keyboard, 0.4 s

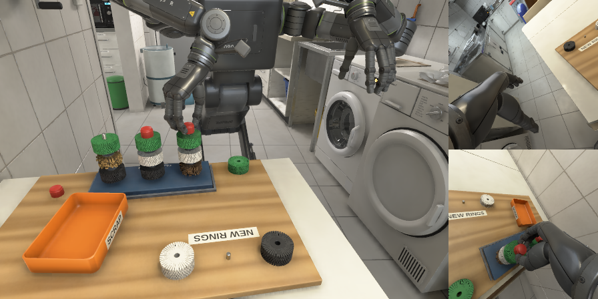R -83 252 556, 0 100 1, -70 0 -71, 21, tips 15 28 124, 24 64 125, 6 64 125, -10 41 64, -21 39 58. L 318 163 622, 0 100 0, -20 0 98, 96, tips 15 12 123, 21 -106 124, 4 -106 125, -13 -107 122, -28 -104 102. Base. Camera 421, 0 49 87, 100 -1 0

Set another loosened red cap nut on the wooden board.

R> r1 q48 x15 index 0 -1 0 ring 0 0 -4 little 1 1 -3 L> a1
